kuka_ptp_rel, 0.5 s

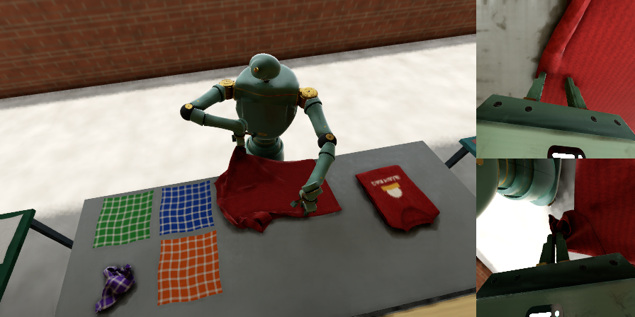R joints 111 32 -106 131 -110 96 -46, 331 -119 859, -19 -9 -98, 90 38 -21, 5. L joints 94 28 -85 46 116 -103 -17, 669 308 819, -1 1 -100, -91 -41 0, 39. Torso joints 223. Base. Camera 1270 144 1955, -60 -18 -78, -23 97 -4

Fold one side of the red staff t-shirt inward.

R: GRIP(6.1)
L: PTP_REL {A1 -0.35, A2 -0.23, A3 0.05, A4 -0.46, A5 -0.34, A6 0.45, A7 -0.42}
